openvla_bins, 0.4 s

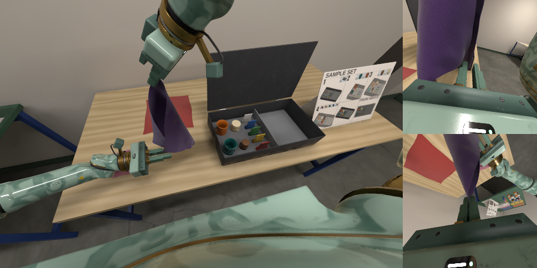R -109 -126 311, -57 31 76, -30 78 -54, 2. L -122 70 486, 97 -16 20, 25 79 -56, 13. Base. Head -14 55. Camera 605, 0 -57 -82

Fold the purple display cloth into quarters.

128 128 128 128 128 128 0 128 128 127 128 128 128 29 128 128 128 128 128
